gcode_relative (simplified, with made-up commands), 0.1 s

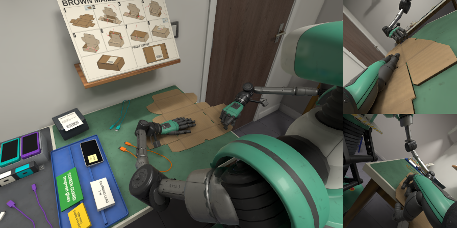R 403 -144 843, -10 37 -92, -24 89 38, 26, tips 16 18 107, 16 75 107, 6 44 74, -10 40 66, -21 39 60. L 520 64 794, -4 -44 -90, 8 89 -44, 30, tips 55 -104 74, 27 -144 96, 5 -154 101, -18 -146 96, -40 -123 84. Base. Camera -32 432 1502, 66 -39 -64, -52 -86 -2

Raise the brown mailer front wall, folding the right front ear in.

T1 G91 G1 X1.2 Y5.6 Z3.0 A-3.5 B-0.7 C-0.5 S26.7
T2 G91 G1 X0.0 Y0.0 Z0.0 A0.0 B0.0 C0.0 S15.6
T2 M100 (thumb) -0.9 -0.9 0.5
T2 M100 (ring) 0.0 1.2 0.6
